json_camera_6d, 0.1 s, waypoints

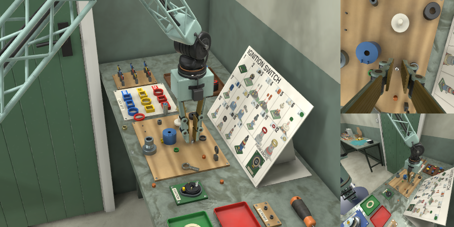R 71 71 1538, 1 83 55, 95 -18 25, 20. Base. Camera 938, -2 -83 -55
{"arm": {"position": [0.071, 0.071, 1.538], "rotation": [-0.313, -0.520, 0.795, 0.950, -0.182, 0.254], "gripper": 0.020}, "base": [0.000, 0.000, 0.000]}

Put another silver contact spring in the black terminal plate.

{"arm": {"position": [0.071, 0.073, 1.539], "rotation": [-0.308, -0.517, 0.799, 0.951, -0.185, 0.247], "gripper": 0.020}, "base": [0.000, 0.000, 0.000]}
